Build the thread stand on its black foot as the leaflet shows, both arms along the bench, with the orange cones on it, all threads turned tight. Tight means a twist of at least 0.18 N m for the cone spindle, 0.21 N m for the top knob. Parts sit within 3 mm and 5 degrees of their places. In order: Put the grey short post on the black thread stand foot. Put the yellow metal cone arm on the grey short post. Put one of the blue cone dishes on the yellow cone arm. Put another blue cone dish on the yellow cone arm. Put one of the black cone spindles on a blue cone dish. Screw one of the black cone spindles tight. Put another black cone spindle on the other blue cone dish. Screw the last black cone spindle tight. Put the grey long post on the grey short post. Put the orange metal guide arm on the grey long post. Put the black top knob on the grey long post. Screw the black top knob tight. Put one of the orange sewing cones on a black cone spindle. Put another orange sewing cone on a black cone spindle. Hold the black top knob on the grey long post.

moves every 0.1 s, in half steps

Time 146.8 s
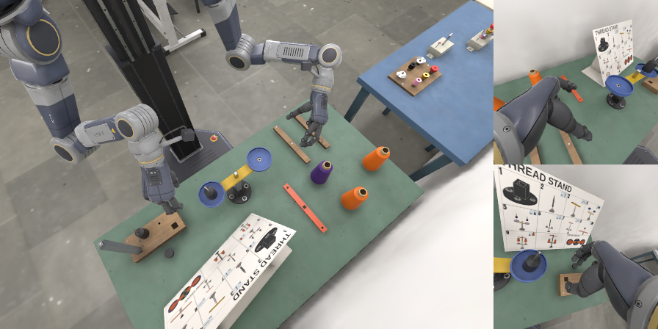C566 R450661300505600503511502401046t515516625i524578625m506577625r490540566l479539560e377649335 L542671360444579477462500592096t515511624i524397625m506396625r490460566l478461560e495650426

R450520488499538503500
R449520489499536503500
R449520489499536503500
R448520488499538503500
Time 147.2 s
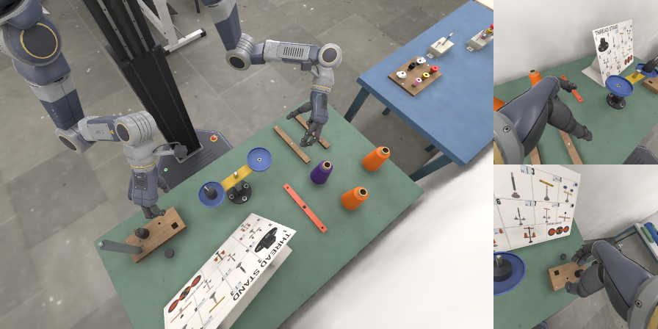C566 R439666297504600501482502402046t515516625i524578625m506577625r490540566l479539560e376651345 L542671360444579476462500592096t515511624i524397625m506396625r490460566l478461560e495650426

R448520488501538502500
R449520489501536502500e493502516
R449520489501536502500
R448520488501536502500
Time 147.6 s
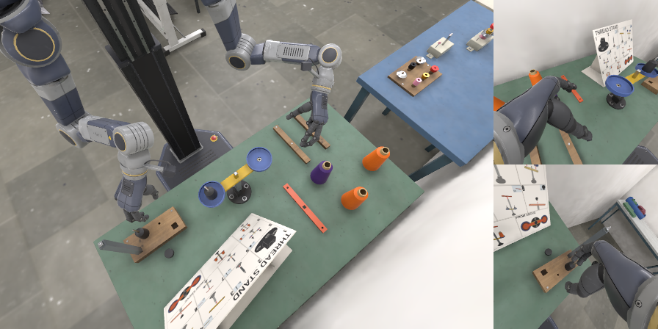C566 R429670295503600501458502409046t515516625i524578625m506577625r490540566l479539560e374652349 L542671360444579477462500592096t515511624i524397625m506396625r490460566l478461560e495650426

R449520489500538504500
R449520489500538504500
R449520489501536502500
R449520489501536502500
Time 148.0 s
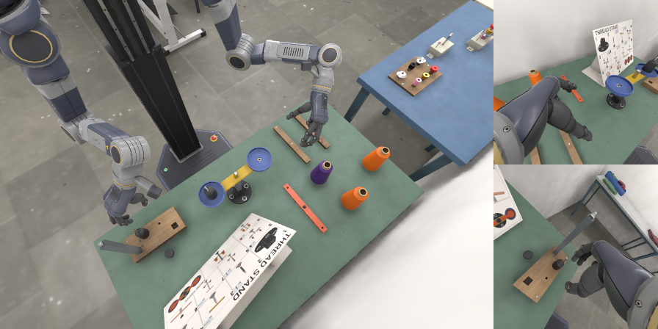C566 R418674292502600501434502425046t515516625i524578625m506577625r490540566l479539560e374652352 L542671360444579477462500592096t515511624i524397625m506396625r490460566l478461560e495650426

R449520489499536503500
R450520488499536503500
R456518490501532502500
R467518491501526502500e506500499
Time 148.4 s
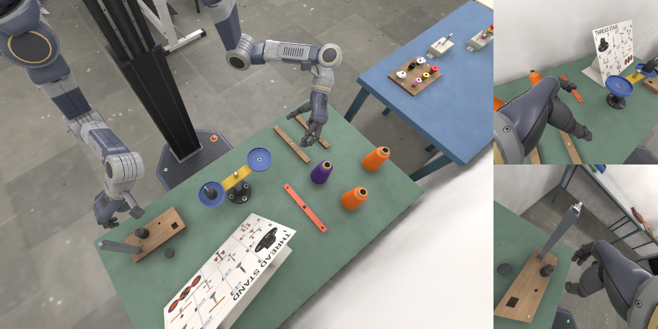C566 R406679289500600501415501448046t515517625i524578625m506577625r490540566l479539560e376653355 L542671360444579477462500592096t515511624i524397625m506396625r490460566l478461560e495650426

R487528480500518500500e495496471
R507536467500510500500
R518534463
R522526470
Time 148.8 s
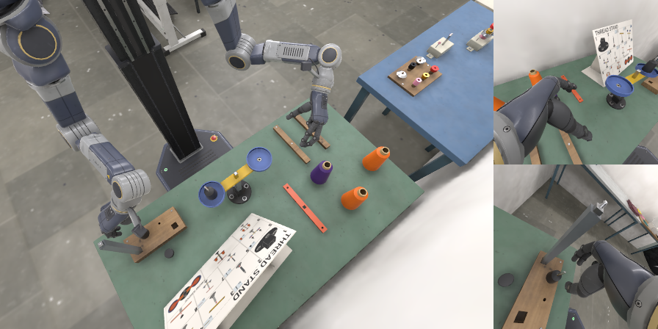C566 R408686283500600501411500454046t515516625i524578625m506577625r490540566l479539560e375651346 L542671359444579477462500592096t515511624i524397625m506396625r490460566l478461560e495650426

R514514483
hold
hold
hold
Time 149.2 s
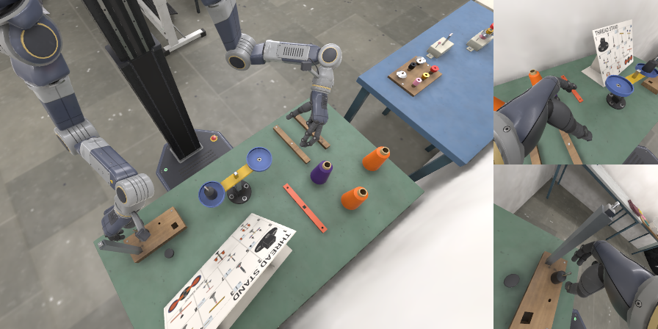C566 R410688280500600501411500454046t515516625i524578625m506577625r490540566l479539560e375651343 L542671360444579477462500592096t515511624i524397625m506396625r490460566l478461560e495650426

R498506501
R498514501
R498524501
R499532503
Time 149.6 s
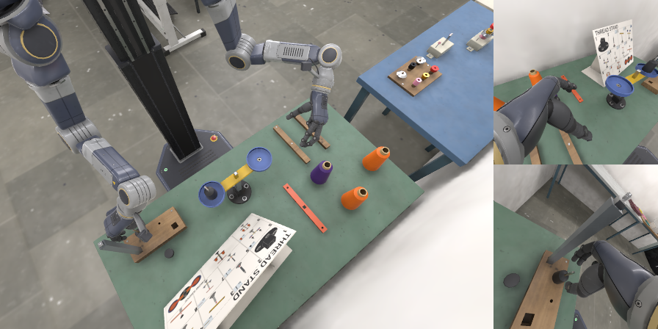C566 R410691280500600501411500453046t515516625i524578625m506577625r490540566l479539560e376651344 L542671359444579477462500592096t515511624i524397625m506396625r490460566l478461560e495650426

R497538504
R499540503
R498538501e498500501
R498536501t500505500i500496500m500496500
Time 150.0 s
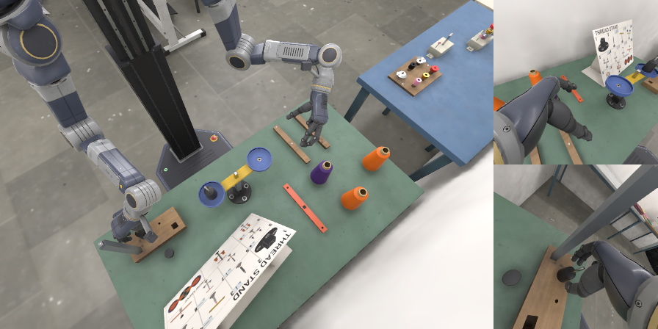C566 R410701280500600501411500453045t515517625i524577625m506577625r490540566l479539560e376651346 L542671360444579477462500592096t515511624i524397625m506396625r490460566l478461560e495650426

R498526501t500512500i500488500m500488500
R499516503t500512500
Rt500504500i500495500m500496500
Rt501511497i499496499m500496498r500500499l500500499
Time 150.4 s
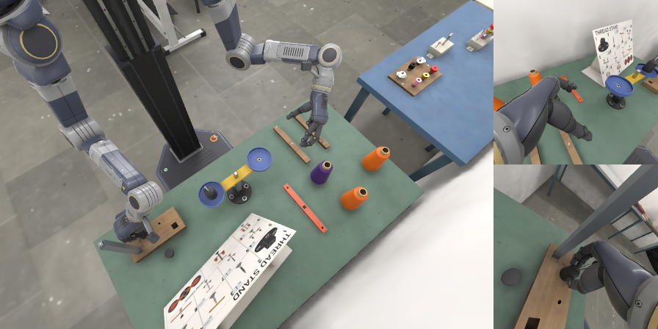C566 R410704280500600501411500453027t515525625i524568625m506567625r490540566l479539560e376652347 L542671360444579476462500592096t515511624i524397625m506396625r490460566l478461560e495650426

Rt503526491i498490497m500489495r500500497l500500497
Rt504537483i497483494m500483492l501500497
Ri498482494r500500497
Rt504535484i498480493m499481492r500500497l501501498
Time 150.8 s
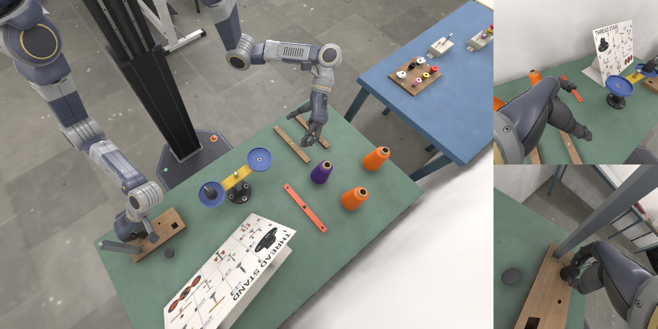C566 R410704281500600501412500453023t515529623i524567625m507567625r491540562l479539557e376652347 L542671360444579477462500592096t515511624i524397625m506396625r490460566l478461560e495650426

Rl501500498
Rr500500497l500500498
Rt504534486i496482494m500482493l500500498
Rt504533486m500483493r499500497l500500498
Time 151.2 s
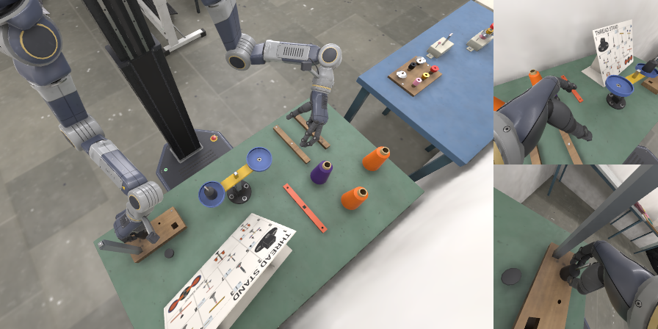C566 R410704281500600501411500453022t515529624i524567625m506566625r491540559l479540554e376652347 L542671360444579477462500592096t515511624i524397625m506396625r490460566l478461560e495650426

R498498501t504531487i497483494r499501498l500501498
R497488499t504530488i498483495m500484493l500501498
R498472501i498484495r500501499
R500462504500498500500t504529489m499485494r500501499l500501499
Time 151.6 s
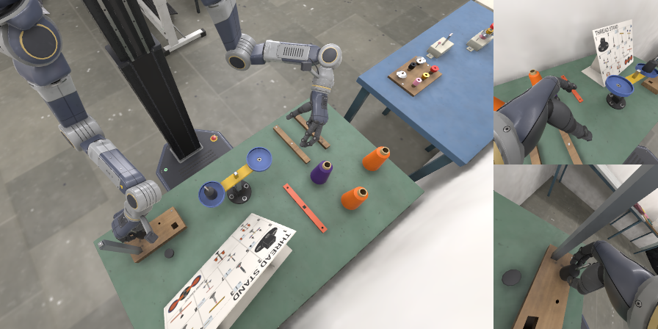C566 R410700280500600501412500453023t515529624i524567625m507566625r490541557l478541552e376652347 L542671359444579477462500592096t515511624i524397625m506396625r490460566l478461560e495650426

R502460508500492500500t503528489m499485494r500501499
R508464514500484500500i498485495r500501499l500501499
R511470519500476500500t503527490i498485495r500502499e501504536
R514470522497470499500t503528489e496502539
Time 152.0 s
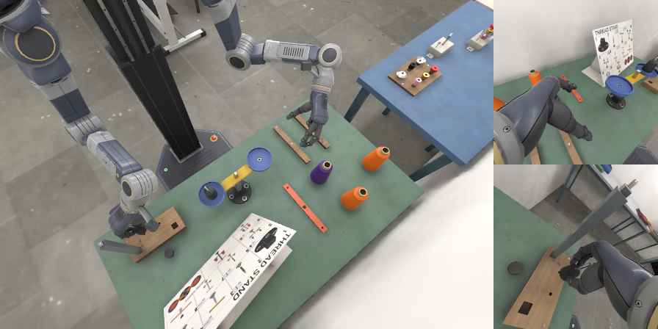C566 R411693283500600501418501443023t515529624i525567625m506566625r490542556l478542551e377652352 L542671359444579477462500592096t515511624i524397625m506396625r490460566l478461560e495650426

R517466523497466499500e472496511
R518464524499464498500e449488482
R515466528500464500500
R516466530500464500500
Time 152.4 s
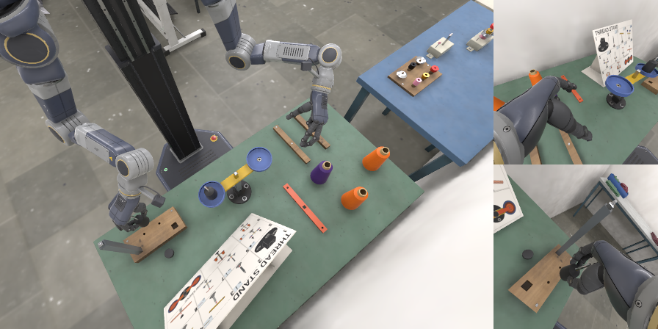C566 R416685289500600499439500421023t515529624i524567625m506566625r490543556l478542551e367650350 L542671359444579477462500592096t515511624i524397625m506396625r490460566l478461560e495650426

R518466529502464499500e446474456
R518464529502464499500e452472454
R520464528500462500500
R519464526500462500500
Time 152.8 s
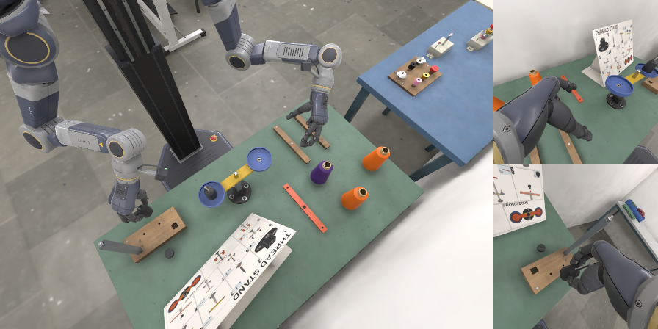C566 R421677295500600500464500407023t515529624i524567625m506566625r490543556l478542551e357644342 L542671359444579477462500592096t515511624i524397625m506396625r490460566l478461560e495650426

R517464527499464498500
R517464527499464498500
R519464526502464499500
R520464528502464499500
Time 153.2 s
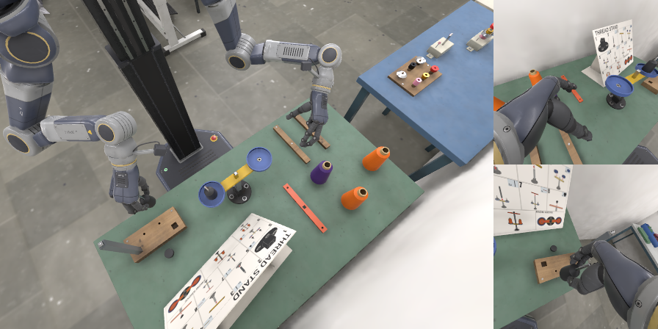C566 R425669301501600500491500400023t515529624i524567625m506566625r490543556l478542551e352640337 L542671360444579477462500592096t515511624i524397625m506396625r490460566l478461560e495650426

R519464526499464498500
R517464527499462498500
R518464529500462500500
R517464527499464498500
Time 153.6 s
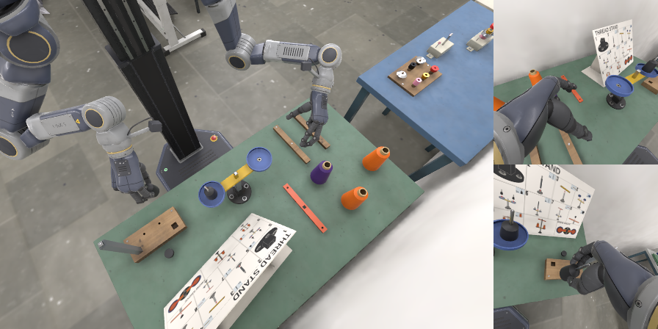C566 R430661307502600500520500402023t515529624i524567625m506566625r490543556l478542551e349636332 L542671359444579477462500592096t515511624i524397625m506396625r490460566l478461560e495650426

R517464527499464498500
R520464528500464500500
R519464526500464500500
R519466526499464498500
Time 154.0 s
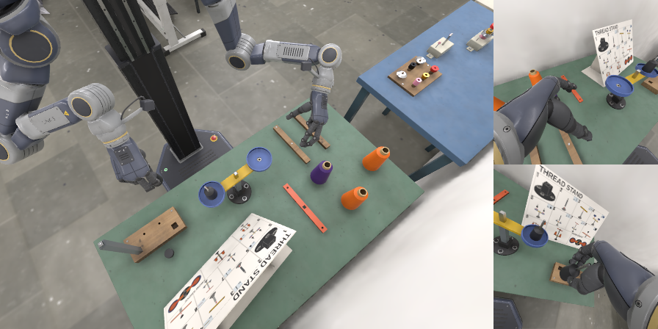C566 R434653313502600500547499412023t515529624i524567625m506566625r490543556l478542551e348633328 L542671359444579477462500592096t515511624i524397625m506396625r490460566l478461560e495650426

R522468527499464498500
R532474528500466500500
R548484529500470500500t504528489i497484495
R569498526502474499500
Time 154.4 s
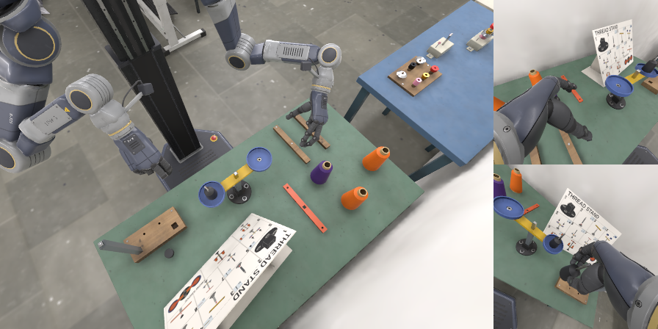C566 R441649318502600500566499424023t515529624i524567625m506566625r490543556l478542551e355634322 L542671360444579477462500592096t515511624i524397625m506396625r490460566l478461560e495650426

R585508526501478497500
R594516526499480498500
R599520526499482498500
R600520525499482498500
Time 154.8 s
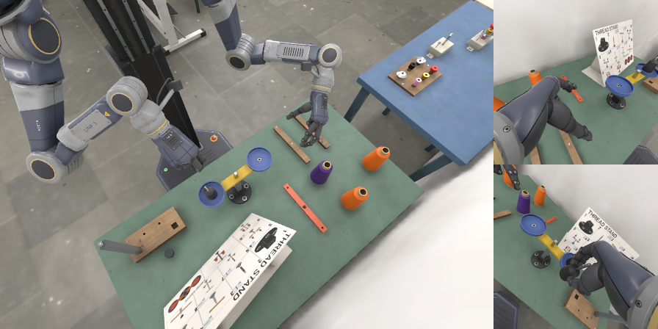C566 R465653324502600501578499438023t515529624i524567625m506566625r490543556l478542551e375639317 L542671359444579477462500592096t515511624i524397625m506396625r490460566l478461560e495650426

R600520525499482498500
R599520523499482498500
R599520523499482498500
R602518524500482496500
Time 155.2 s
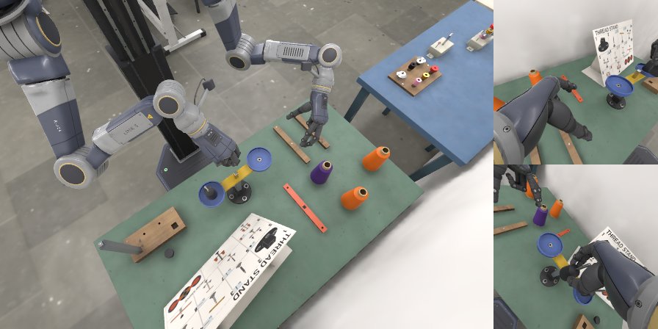C566 R488657330501600501586499450023t515529624i524567625m506566625r490543556l478542551e395637313 L542671360444579477462500592096t515511624i524397625m506396625r490460566l478461560e495650426

R599518523500484496500
R588516520499484498500e569472489
R576514518499486498500e560472492
R554508511500492496500e540482498
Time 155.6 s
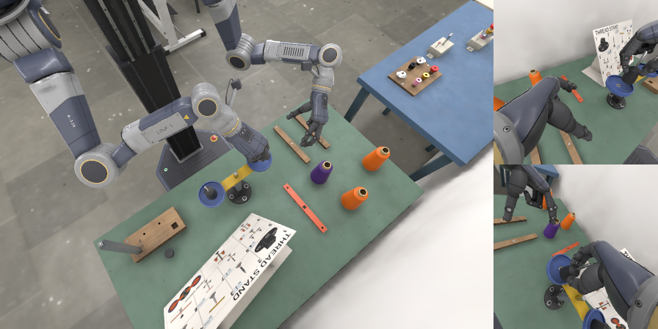C566 R507661334501600501592499460023t515529624i524567625m506566625r490543556l478542551e411631311 L542671360444579477462500592096t515511624i524397625m506396625r490460566l478461560e494650426

R532504505500496496500
R513502499499498498500
hold
hold
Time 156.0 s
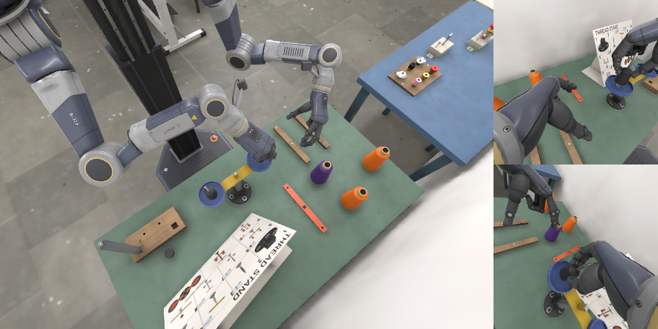C566 R510662335502600501592498462023t515529624i524567625m506566625r490543556l478542551e415630311 L542671360444579476462500592096t515511624i524397625m506396625r490460566l478461560e494650426

R497498499501500497500
R497498499
hold
R496500500
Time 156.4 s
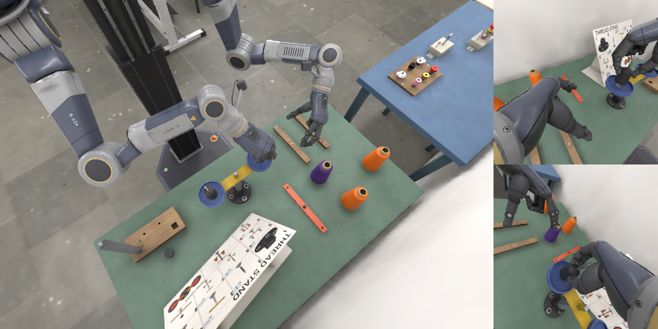C566 R510662334503600501592498462023t515529624i524567625m506566625r490543556l478542551e414630311 L542671360444579476462500592096t515511624i524397625m506396625r490460566l478461560e494650426

R496504500
R494508501
R494510501502500499500
R495508503
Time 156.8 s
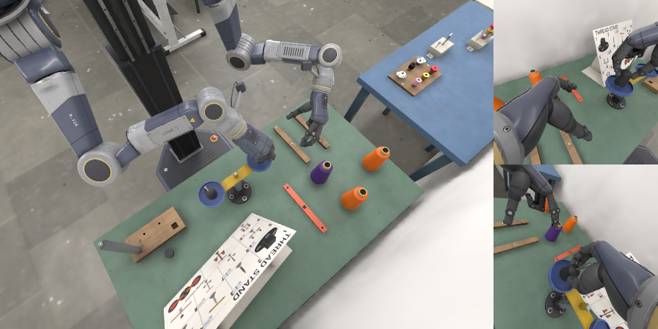C566 R509664335503600502592498462023t515529624i524567625m506566625r490543556l478542551e413631312 L542671360444579476462500592096t515511624i524397625m506396625r490460566l478461560e494650426

R496506502
R498508501
R499510503498500501500
R500510504496500502500
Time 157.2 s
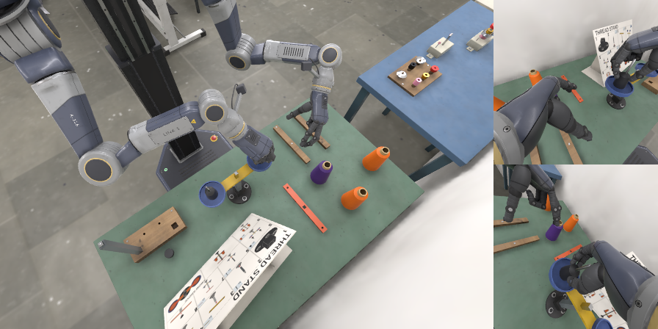C566 R510666335503600502592498462023t515529624i524567625m506566625r490543556l478542551e413632313 L542671360444579476462500592096t515511624i524397625m506396625r490460566l478461560e494650426

R500508504496500505500
R499506503496500505500
R501504502
hold
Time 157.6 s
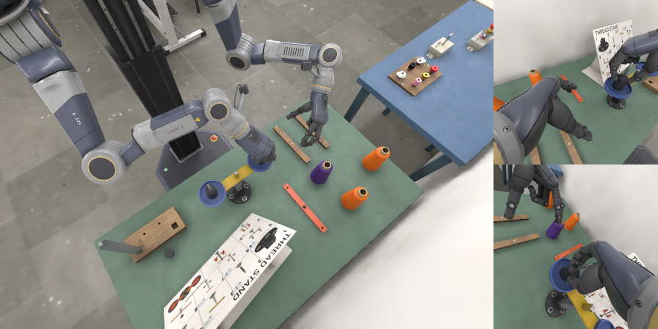C566 R510668336501600499592499462023t515529624i524567625m506566625r490543556l478542551e415632313 L542671360444579476462500592096t515511624i524397625m506396625r490460566l478461560e494650426

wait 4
R496500500
hold
R496500500
hold
hold
R497500499500538500500t502523493i498487496m500487495
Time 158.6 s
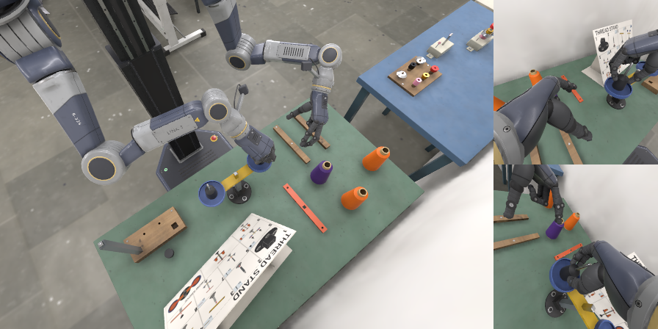C566 R510668335501600499592499462023t515529624i524567625m506566625r490543556l478542551e415632313 L542671360444579476462500592096t515511624i524397625m506396625r490460566l478461560e494650426

R497500499500578500500t501509498i499495499m500495498e551502536
R496500502500590500500t500501500i500499500m500499500
R496500502500590500500
R496500500500590500500i500499500m500499500e569484551
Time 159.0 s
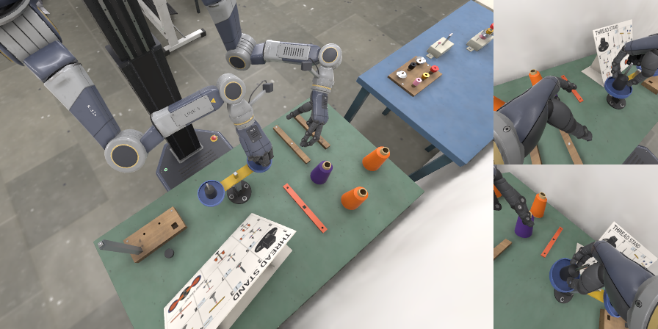C566 R510668335500600499551499414026t515527624i524568625m506567625r490543556l478542551e427632323 L542671360444579476462500592096t515511624i524397625m506396625r490460566l478461560e494650426

R496500500499590498500t501505499r500497510l501497509
R497498499499590498500t501510498i499496499m500497499r500497508l501497507
R496500500500590500500r500500502l500500502
R496500500500590500500t500503500i500499500m500499500r500500498l500501498
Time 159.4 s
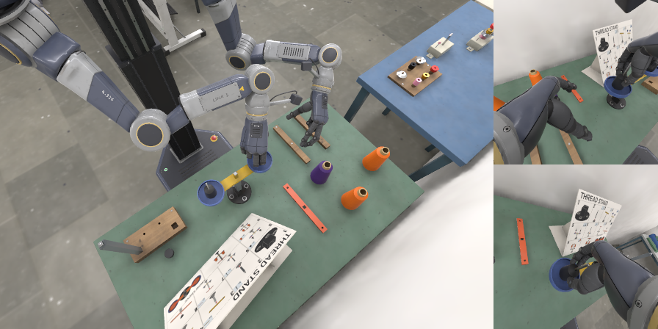C566 R510668335500600499484499401025t514527624i524568625m506566625r490541563l479539557e442626335 L542671360444579477462500592096t515511624i524397625m506396625r490460566l478461560e494650426

R496500500500584500500t500498500i500501500m500501500r500502494l500502495e556450544
R497500499503552501500t500497500i500503500m500503500
R501498497t500496500i500504500m500505500r500502497l500501497
R499500498503502501500t500496500i500504500m500505500r500501499
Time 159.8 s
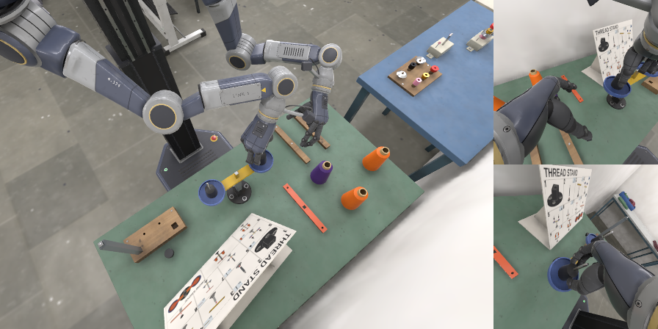C566 R510668335500600500446500416031t514524625i525571626m506569625r490543557l478541552e449619342 L542671360444579477462500592096t515511624i524397625m506396625r490460566l478461560e494650426

R499498498502492499500t501495500i500504500m500505500r500499502l500499502
R499498498501454497500t501497500i499502500m500503500r500498506l500500503
R497498499499412498500l500499503
R496500500500394500500l501498504e433542432
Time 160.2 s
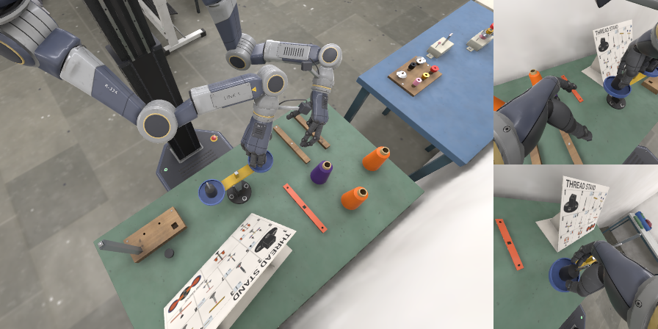C566 R511668335500600501478501402039t515520625i524574626m506574625r490541562l478541554e443625336 L542671360443579476462500592096t515511624i524397625m506396625r490460566l478461560e494650426

R496500500500392500500r500500502
R496500500502394499500r500500502l501499503
R498498501502392499500e419520435
R498498501501392497500r500500502l500500502
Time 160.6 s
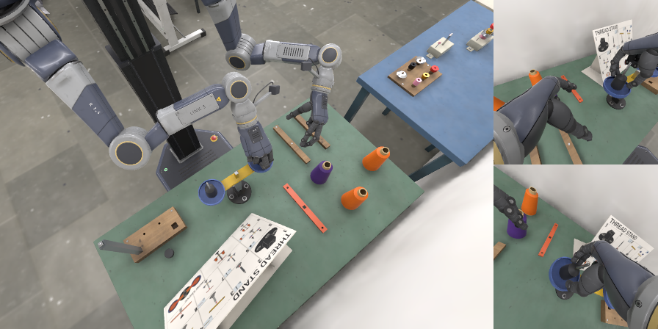C566 R511668335499600501558501419039t515520625i524574626m506574625r490541564l479539558e426631321 L542671360444579476462500592096t515511624i524397625m506396625r490460566l478461560e494650426

R498498501501394497500e425502443
R496498502502394499500r500499501
R497498499502396499500
R499498498502404499500e475466454
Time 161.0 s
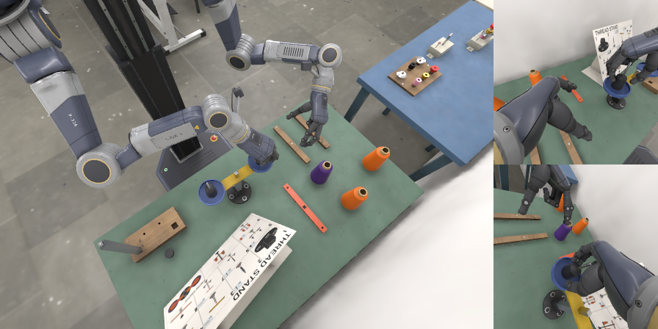C566 R510668336499600500599501487039t515520625i524574626m506574625r490540566l479539559e413630310 L542671360444579476462500592096t515511624i524397625m506396625r490460566l478461560e495650426

R499498498502410499500
R499498498502414499500t500506500i500494500m500495500
R500498496504414498500
R501496497504418498500t500505500i500494500m500495500
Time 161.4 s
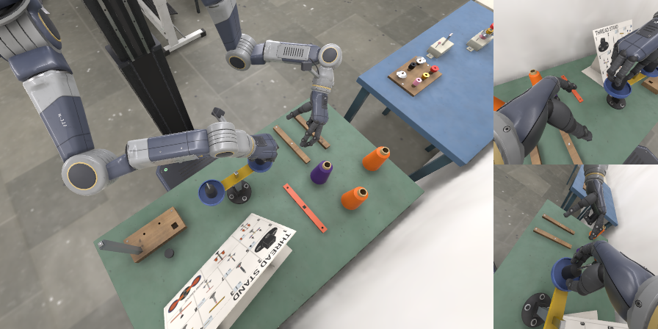C566 R510668335499600500585501552031t515524625i524570626m506571625r490540566l479539559e414622303 L542671360444579476462500592096t515511624i524397625m506396625r490460566l478461560e495650426

R500496500502448499500t500501500i500499500m500499500
R499496503502486499500t501510498i499495499m500496499r500500499l500500499
R496498502500532500500t502523492i499488496m500490496r500500497l500501498e483528514
R496498500498570501500t504533487i498483494m499484493l501500497e464556531
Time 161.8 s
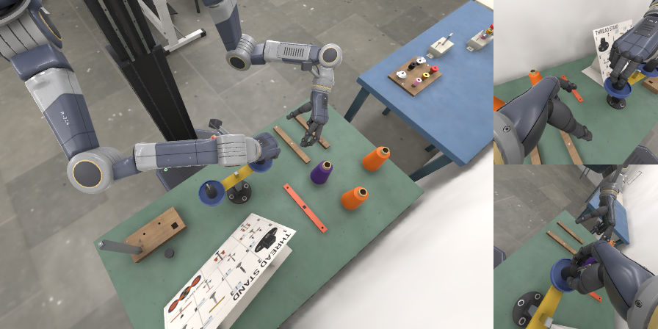C566 R511668335499600500578500562025t514528624i524567625m506568625r490540565l479539558e416623305 L542671360443579477462500592096t515511624i524397625m506396625r490460566l478461560e494650426

R496498500500588500500t504529489i498484495m499486494r500500497l501501497
R497498499500592500500m499486495r500500497
R500498500500594500500t504526490i498486496l500500498
R501498502498598501500t504524492i498487496m500488496r500500497l500500498
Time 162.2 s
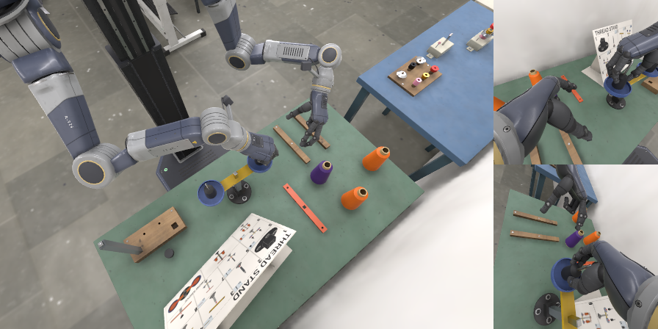C566 R510668335499600501600501499023t514529624i524566625m505567625r491540561l479540555e411633312 L542671360444579476462500592096t515511624i524397625m506396625r490460566l478461560e494650426

R500498500498602501500t503520494i498489497m501490497l500500498
R498498501498608501500t503517495i498490498m501491497r500500497l500501498e556508544
R498498501498610501500t503515496i498491498m500492498r499501498l500501498
R497498499498610501500t502514496i499492498m500493498
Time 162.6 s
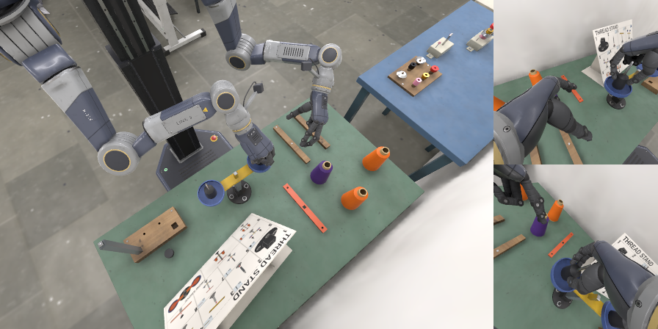C566 R511668335500600502569501427024t515528624i524567625m506568625r490540558l479540553e422635322 L542671360444579477462500592096t515511624i524397625m506396625r490460566l478461560e495650426

R497498499497610504500t502513497i499493498m500494498r500501499l500501499e587472555
R498498501497610504500t502512497r500501499l500501499
R496498502498610501500t501509498i499495499m500496499
R496498502498608501500t501503500i500498500m500499500
